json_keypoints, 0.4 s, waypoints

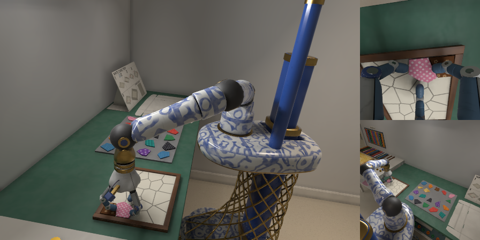R 514 359 22, -2 1 -100, 63 -77 -2, 50, tips 0 -34 136, 30 17 135, -27 15 133. Base. Camera 458 964 594, -14 -91 -40, -99 11 9
{"arm": {"points": [516.8, 357.6, 142.4, 492.1, 385.7, 23.1, 536.6, 331.5, 21.8], "thumb": [0.0, -34.1, 135.7], "index": [29.9, 17.1, 134.6], "middle": [-26.8, 15.0, 132.7]}, "base": [0.0, 0.0, 0.000]}

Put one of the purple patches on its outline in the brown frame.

{"arm": {"points": [509.0, 322.8, 165.1, 486.3, 355.9, 45.8, 527.4, 292.5, 44.3], "thumb": [0.0, -35.6, 137.3], "index": [31.7, 17.7, 137.2], "middle": [-30.8, 17.0, 136.3]}, "base": [0.2, 0.1, 0.000]}
